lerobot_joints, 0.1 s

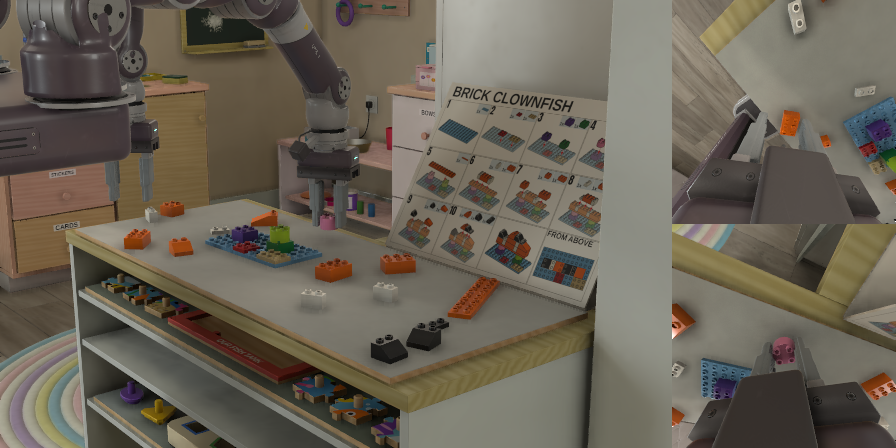R joints -18 75 10 49 0 45 -12, 568 -22 46, 1 0 -100, 52 -86 1, 30. L joints 1 30 36 119 1 -5 43, 312 195 91, 0 0 -100, 71 -70 0, 46. Torso joints 795. Base. Camera -455 -1345 472, 60 76 -25, 79 -62 -1
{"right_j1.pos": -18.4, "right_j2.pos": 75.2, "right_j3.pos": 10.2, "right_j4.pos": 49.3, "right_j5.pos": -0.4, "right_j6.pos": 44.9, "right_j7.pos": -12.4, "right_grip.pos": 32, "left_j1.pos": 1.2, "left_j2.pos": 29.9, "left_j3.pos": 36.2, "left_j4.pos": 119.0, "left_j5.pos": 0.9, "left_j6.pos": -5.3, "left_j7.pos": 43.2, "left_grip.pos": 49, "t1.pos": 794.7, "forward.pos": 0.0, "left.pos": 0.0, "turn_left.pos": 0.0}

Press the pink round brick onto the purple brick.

{"right_j1.pos": -22.9, "right_j2.pos": 62.1, "right_j3.pos": 17.5, "right_j4.pos": 63.1, "right_j5.pos": 0.3, "right_j6.pos": 37.0, "right_j7.pos": 2.6, "right_grip.pos": 0, "left_j1.pos": 1.3, "left_j2.pos": 29.8, "left_j3.pos": 36.2, "left_j4.pos": 119.0, "left_j5.pos": 0.9, "left_j6.pos": -5.3, "left_j7.pos": 43.2, "left_grip.pos": 49, "t1.pos": 794.7, "forward.pos": 0.1, "left.pos": 0.0, "turn_left.pos": 0.0}
